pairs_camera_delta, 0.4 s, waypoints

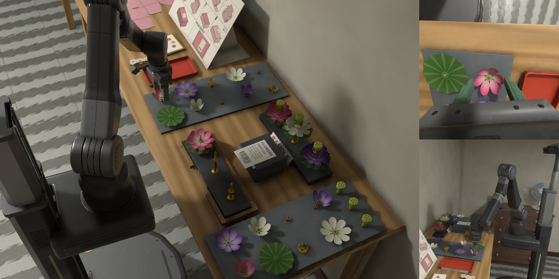R -177 -172 1741, 0 65 76, -53 -65 55, 62. Base. Camera 2060, 0 -65 -76

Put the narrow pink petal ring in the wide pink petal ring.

position x=+1 y=-7 z=-9 grip=-2 | base forward=+0 left=+0 turn_left=+0.0
